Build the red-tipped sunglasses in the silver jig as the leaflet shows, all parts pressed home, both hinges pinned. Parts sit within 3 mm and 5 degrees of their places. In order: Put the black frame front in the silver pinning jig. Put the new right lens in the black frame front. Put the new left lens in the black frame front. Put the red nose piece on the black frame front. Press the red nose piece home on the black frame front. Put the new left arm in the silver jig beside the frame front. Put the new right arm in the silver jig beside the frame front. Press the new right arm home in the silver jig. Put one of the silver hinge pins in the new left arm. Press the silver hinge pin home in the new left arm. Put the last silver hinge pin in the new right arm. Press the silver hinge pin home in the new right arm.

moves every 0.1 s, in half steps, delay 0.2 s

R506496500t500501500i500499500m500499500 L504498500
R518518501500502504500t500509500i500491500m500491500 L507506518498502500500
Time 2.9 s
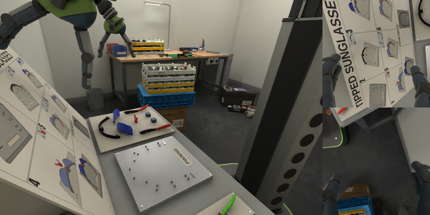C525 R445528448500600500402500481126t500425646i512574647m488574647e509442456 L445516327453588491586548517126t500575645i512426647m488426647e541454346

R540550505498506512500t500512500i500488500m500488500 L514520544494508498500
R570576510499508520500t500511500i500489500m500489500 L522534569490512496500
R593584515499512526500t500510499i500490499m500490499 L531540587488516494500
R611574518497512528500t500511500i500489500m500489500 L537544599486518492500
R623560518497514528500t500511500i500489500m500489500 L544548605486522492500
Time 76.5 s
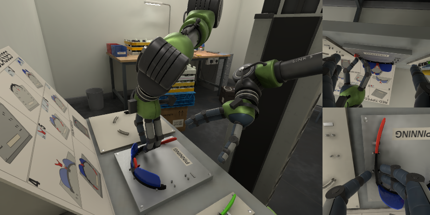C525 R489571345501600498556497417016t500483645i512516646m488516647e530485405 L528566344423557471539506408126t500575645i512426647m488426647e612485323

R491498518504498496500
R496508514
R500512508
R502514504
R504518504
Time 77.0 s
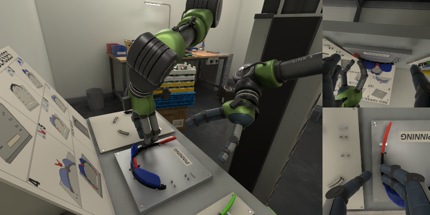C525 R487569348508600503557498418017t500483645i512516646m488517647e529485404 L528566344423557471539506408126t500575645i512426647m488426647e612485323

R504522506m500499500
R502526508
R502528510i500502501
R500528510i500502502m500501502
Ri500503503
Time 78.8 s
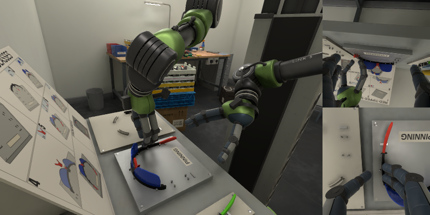C525 R487569348509600502557497418019t500483645i512520650m488518649e529485405 L528566345423557471539506408126t500575645i512426647m488426647e612485322

Rm500498497
hold
Ri500499499m500499499
R500490500
R500474502
R495462520500502502500
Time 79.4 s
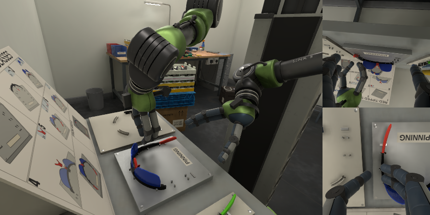C525 R487567348508600503557498418017t500483645i512516647m488516646e529485405 L528565344423557471539506408126t500575645i512426647m488426647e612485323

R482460551502504504500
R469470585504506506500
R456484612504508508500
R450494626504508510500
R449500632504508512500
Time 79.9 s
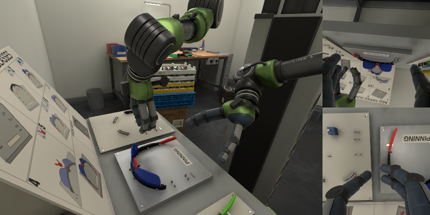C525 R485561354507600504556500417016t500483645i512516647m488516646e532485411 L529565344423557471539506408126t500575645i512426647m488426647e612485323

R448500630504508512500
R450500630504508512500
R450506626504508512500
R454518620504508512500
R463532595504506510500
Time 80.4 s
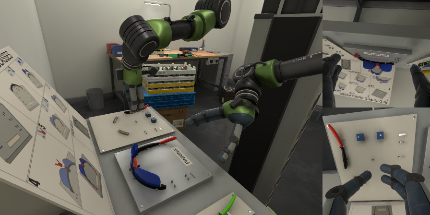C525 R473560381501600506551505414016t500483645i512516647m488516646e541485422 L528565345423557471539506408126t500575645i512426647m488426647e612485323

R478544559
R491542528
R498528508
R500512502
hold
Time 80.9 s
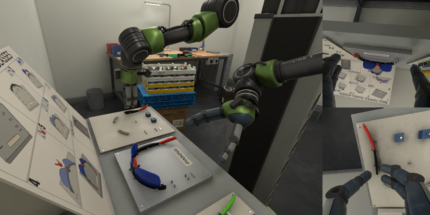C525 R466567399496600508547509412016t500483645i512516647m488516646e546484422 L529565345423557471539506408126t500575645i512426647m488426647e612485323

hold
hold
R502508500
R502516500
R502522500
R502522500
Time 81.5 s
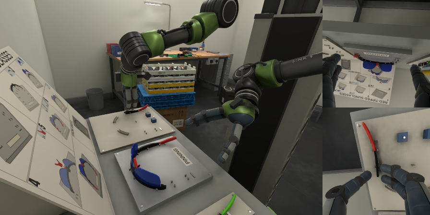C525 R466568399495600508547510412016t500483645i512516647m488516646e546485422 L529565345423557471539506408126t500575645i512426647m488426647e612485323

R500518500
R500512500
R500506500
hold
hold
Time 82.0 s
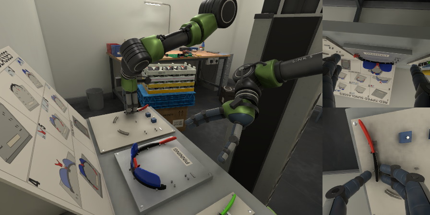C525 R466573399495600508547510412016t500483645i512516647m488516646e544485421 L528566345423557471539506408126t500575645i512426647m488426647e612485323

R502500500t500503500i500496500m500496500
Rt500504500i500495500
Rt500504500i500495500m500495500
Rt500504500i500495500m500495500
Rt500504500i500495500m500495500
Rt500504500i500495500m500495500
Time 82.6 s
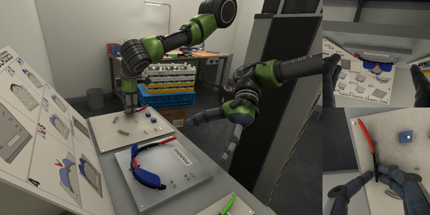C525 R466573399495600508547510412010t500485645i512513647m488513646e544485421 L528566345423557471539506408126t500575645i512426647m488426647e612485323

Rt500504500i500499500m500495500
Rt500502499i500497499m500498499
Rt500503498i500496498m500497498
hold
Rt500505498i500494498m500496498
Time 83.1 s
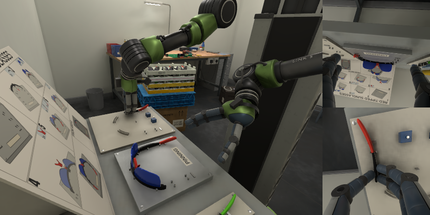C525 R466573399495600508547510412002t500489646i512509647m488508647e544485421 L529566345423557471539506408126t500575645i512426647m488426647e612485323

Rm500496499
hold
hold
R500488500
R502476500
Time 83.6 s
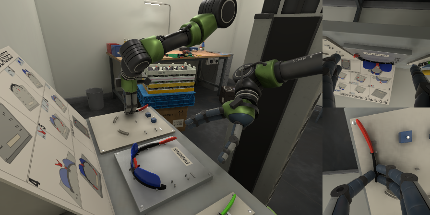C525 R466573399495600508547510412001t500490645i512508647m488508647e544485421 L528566345423557471539506408126t500575645i512426647m488426647e612485323

R504460496
R510450486
R524452455
R539464423498500498500
R552480394496500498500
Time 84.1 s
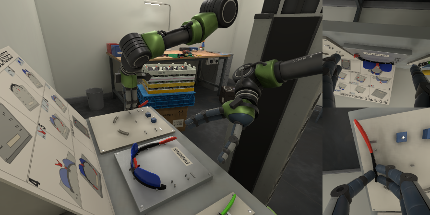C525 R467568398495600508547510412001t500490645i512508647m488508647e546485422 L528566345423557471539506408126t500575645i512426647m488426647e612485323

R558492382494500496500
R560498378494500496500
R560500378494500496500
R562500378494500494500
R562498376494500494500
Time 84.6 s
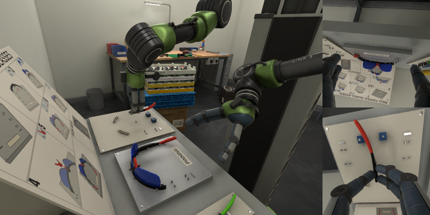C525 R476563378496600506547508412001t500490645i512508647m488508647e541485422 L528566345423557471539506408126t500575645i512426647m488426647e612485323

R562498376494500494500
R562498376494500496500
R562500376494500496500
R562500376494502496500
R560500376494502494500
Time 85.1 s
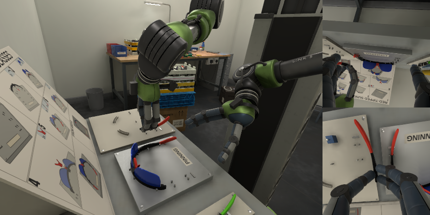C525 R488563355498600503547504412001t500490645i512508647m488508647e532485411 L528566345423557471539506408126t500575645i512426647m488426647e612485323

R560500378494500494500
R558502382494500496500
R556506392494500496500
R541520423
R524532455
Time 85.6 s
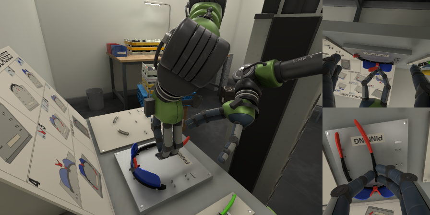C525 R501564326500600499547499412001t500490645i512508647m488508647e529482391 L528566344423557471539506408126t500575645i512426647m488426647e612485323

R509528484
hold
hold
hold
hold
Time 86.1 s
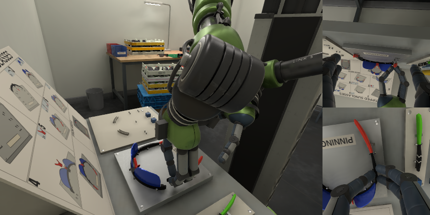C525 R507568315501600498547497412001t500490645i512508647m488508647e528479379 L529566344423557471539506408126t500575645i512426647m488426647e612485323

hold
R498504500500506500500
R496508500500512502500
R494512500500512502500t500504499i500496499m500495498
R496512498
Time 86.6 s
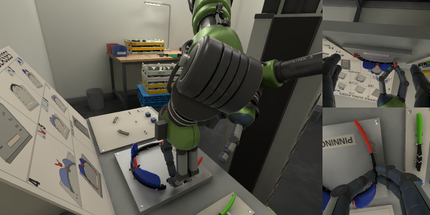C525 R507569315502600497546497411001t500490645i512508647m488508647e528479379 L529566344423557471539506408126t500575645i512426647m488426647e612485323

R496510498
R498508498
hold
hold
hold
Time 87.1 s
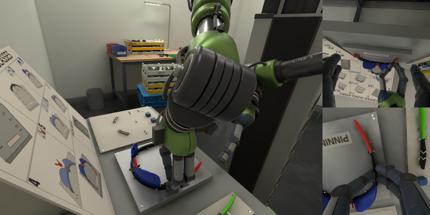C525 R505571315501600497541497409001t500489646i512507647m488507647e527477376 L529566344423557471539506408126t500575645i512426647m488426647e612485323

Rt500503499i500497499m500497499
Rt500501500i500499500m500499500
Rt500499500i500501500m500501500
Rt500498500i500502500m500502500
Rt500496500i500503500m500503500
R500500502t500495500i500504500m500504500
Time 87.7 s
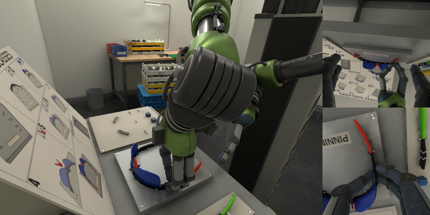C525 R505571315501600497541497409002t500489646i512508648m488508647e527477376 L529566344423557471539506408126t500575645i512426647m488426647e612485323

Rt500493500i500507500m500507500
Rt500497500i500506499
Ri500504499
Rt500501500
hold
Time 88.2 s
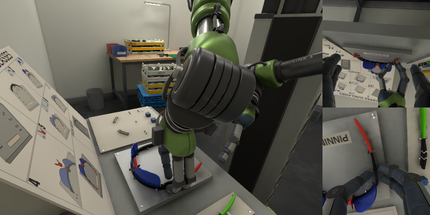C525 R505572315501600497541497409014t500482646i512514648m488514647e527477376 L528566344423557471539506408126t500575645i512426647m488426647e612485323

hold
R502488506506494492500
R502480510510488486500
R497478518508488486500
R491484524506494490500
R491498522502498496500
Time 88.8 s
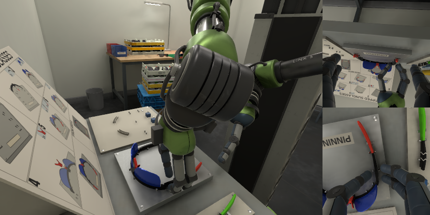C525 R506570315504600500544498410016t500483646i512516647m488516647e526477376 L529566344423557471539506408126t500575645i512426647m488426647e612485323

R496508514
R500514508
R502514504m500499499
R502518506
R500522508
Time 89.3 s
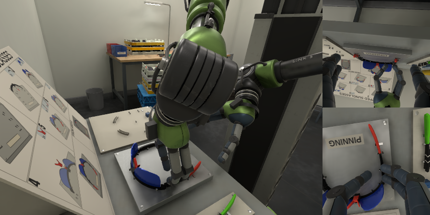C525 R504569318508600502546498411017t500483646i512516647m488517647e526478378 L529566344423557471539506408126t500575645i512426647m488426647e612485323

R500524510m500499501
R500526512
Rm500500503
R498524514m500500504
hold
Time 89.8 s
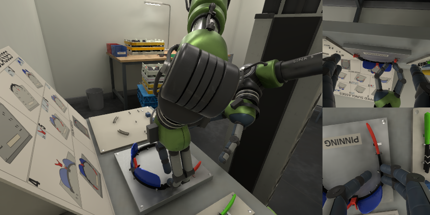C525 R505571318508600500547497412016t500483646i512516646m488515644e526478378 L529565344423557471539506408126t500575645i512426647m488426647e612485323

Rm500501505
hold
Ri500501501m500502506
hold
R499522516m500503506
R498514514
R496502512m500504506
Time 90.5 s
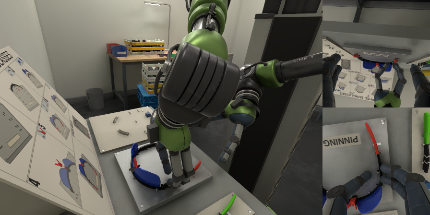C525 R505571317508600500547496412015t500483646i512516647m488514645e526478378 L529565345423557471539506408126t500575645i512426647m488426647e612485323

R496490508i500499500
R498478506m500504504
R500468504
R502460500m500501500
R502468502m500498497
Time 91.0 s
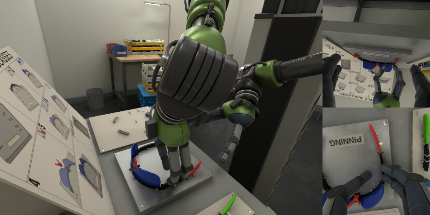C525 R504568318508600501546497411017t500483646i512516647m488519651e526479379 L528566344423557471539506408126t500575645i512426647m488426647e612485322

Rm500497496
hold
hold
hold
hold
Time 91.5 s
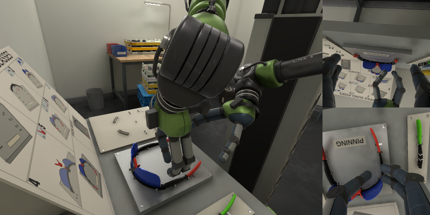C525 R505564319508600502546498411016t500483646i512516647m488516647e526479381 L529565344423557471539506408126t500575645i512426647m488426647e612485322

hold
Rt500497501i500503501m500503501
Rt500483504i500517504m500517504
Rt500466505i500534504m500537504
Rt500454500i500549499m500545500
Rt500459496m500541496
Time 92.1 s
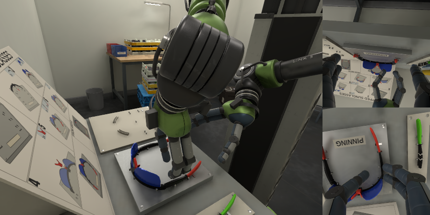C525 R504564318508600502546498411035t500473649i512525650m488525650e526479381 L529565344423557471539506408126t500575645i512426647m488426647e612485322

Rt500474495i500526495m500526495
hold
Ri500506498
hold
R500496508t500508500i500492500m500492500 L500500502500502500500
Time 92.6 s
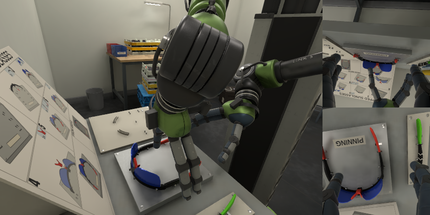C525 R504564318508600502546498411126t500426646i512572647m488573647e526479381 L529566344423557471539506408126t500575645i512426647m488426647e612485323

R499492520500504500500t500511500i500488500m500488500 L500500506500504500500
R494490546500508502500t500510499i500489499m500489499 L500500510500510500500
R489496576500514502500t500509499i500490499m500490499 L501500516500516500500
R484500605500518504500t500510500i500489500m500489500 L501500522500524500500
R482504621500520504500t500511500i500487500m500488500 L499500528498530500500
R480504627500522506500t500511500i500487499m500488500 L499502532500534500500
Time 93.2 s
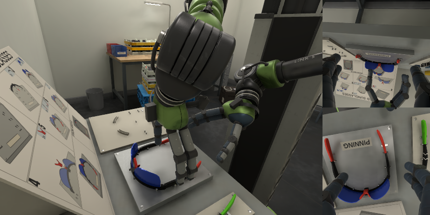C525 R503562324508600502543498410104t500438646i512559646m488560647e527481388 L528566346422557475535507406126t500575645i512426647m488426647e612485322

R480506629500522506500t500511499i500488495m500488496 L497502536500538502500
R480506629500522506500t500511494i500487488m500488490 L499502536500538502500
R480506629500522506500t500512489i500487486m500487485 L499502534500538500500
R480506629500524506500t500512485i500489489m500489488 L499500532500536500500
R480506629500524506500t500511489i500490495m500490493 L499500528500532500500
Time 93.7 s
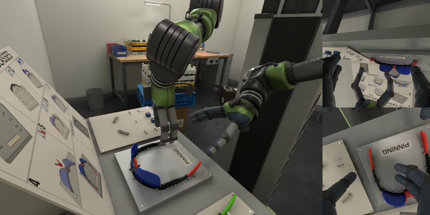C525 R499563350505600501528499404067t500455644i512539641m488540643e532485410 L528566353418557494511506401126t500575645i512426647m488426647e615484317

R482508627502522504500t500511494i500491499m500490498 L499500524500526502500
R482514621500520504500t500510498i500488499m500488499 L499500518500518500500
R487522596500516504500t500513500i500495500m500490500 L500500510500510500500
R492534560500510504500t500505500i500495500m500495500
R497534526t500505500i500497500m500497500
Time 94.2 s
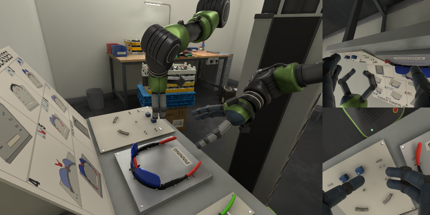C525 R495565377502600500512500401032t500473630i512522631m488523631e543484427 L527566359419557512490506401126t500575645i512426647m488426647e617483314

R498524508502502502500t500502499 L500500500
Rt500506497i500496498m500496498
Rt500502499i500499499m500499499
Rt500504498i500497499m500497499
Rt500499501i500501501m500501501
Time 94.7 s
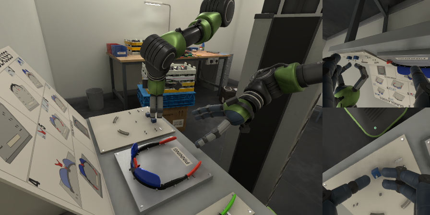C525 R493571385500600500507500400017t500482629i512516630m488516630e546484429 L527566359419557513488506401126t500575645i512426647m488426647e618483314

R502500500t500501501i500498501m500499501
R502506500t500501500i500499500m500499500
R502512498t500501501i500499500m500499500
R500514500t500502499i500498499m500498499
R500512500t500500501i500500501m500499501
R502512502t500502499i500498500m500498500
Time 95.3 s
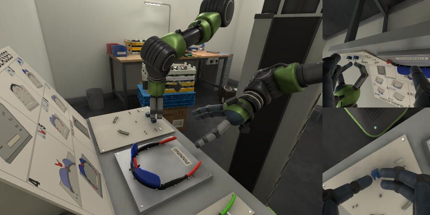C525 R493572384500600500507500400012t500485629i512514630m488514630e546484428 L527566359419557513488506401126t500575645i512426647m488426647e618483314

R502510500t500500501i500500501m500500501
hold
Rt500499501
hold
hold
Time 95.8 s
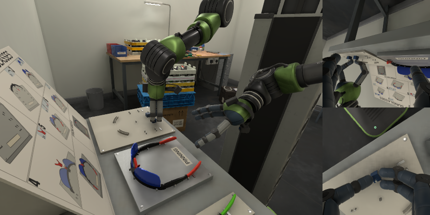C525 R493574384500600500507500400010t500486629i512513631m488513631e545484428 L527566359419557513488506401126t500575645i512426647m488426647e618483314

Rt500503499i500498499m500498499
Rt500502500i500498500m500498500
Rt500503499i500497499m500497499
Rt500499500i500500501m500500501
Rt500500501i500499500m500500501
Rt500500501
hold
Rm500500499
hold
hold
R500500502
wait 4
Rt500505500i500495500m500496500
hold
Rt500505500i500495500m500495500
Rt500504500i500497500m500495500
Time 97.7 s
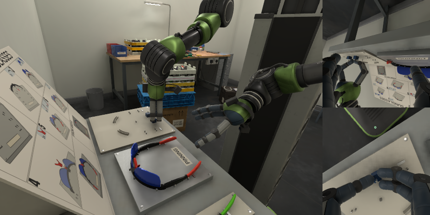C525 R493574385500600500507500400004t500489630i512510630m488511630e545484428 L527566359419557513488506401126t500575645i512426647m488426647e618483314

Rt500501499i500499500m500499500
R500496500
R500494500m500501499
hold
Rt500501500m500499500
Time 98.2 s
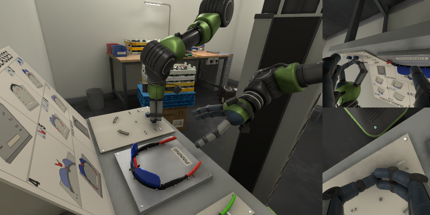C525 R493574385500600500507500400000t500493629i512505631m488507631e545484428 L527566359419557513488506401126t500575645i512426647m488426647e618483314

Rm500499500
hold
hold
Rt500501499i500499499m500498499
hold
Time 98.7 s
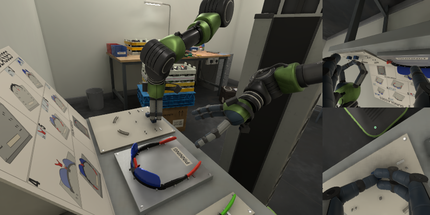C525 R493573385500600500507500400000t500493629i512505631m488507631e545484428 L527566359419557513488506401126t500575645i512426647m488426647e618483314

hold
Rt500502500
hold
hold
hold
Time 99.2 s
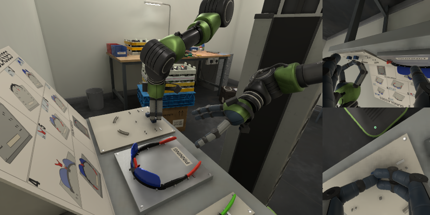C525 R493573384500600500507500400000t500494629i512505630m488507631e545484428 L527566359419557513488506401126t500575645i512426647m488426647e618483314

Rm500497498
hold
hold
Rt500502498i500498499
Rm500496498
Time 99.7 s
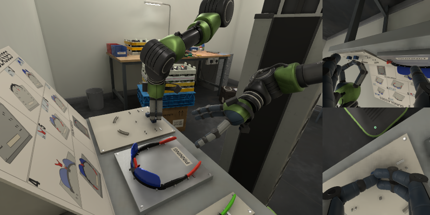C525 R493573384500600500507500400000t500494630i512505630m488507631e545484428 L527566359419557513488506401126t500575645i512426647m488426647e618483314

hold
R502500502t500502499
hold
R504498504i500498499
R504496504
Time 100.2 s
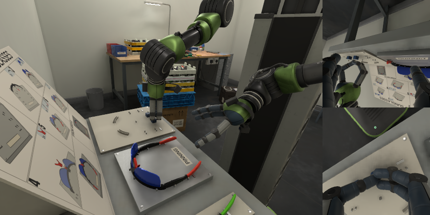C525 R493573384500600500507500400000t500495629i512504630m488507630e545484428 L527566359419557513488506401126t500575645i512426647m488426647e618483314

R504494504
R502488502t500503498
R502482502
R500472502t500503498i500497499
R500468502t500504498
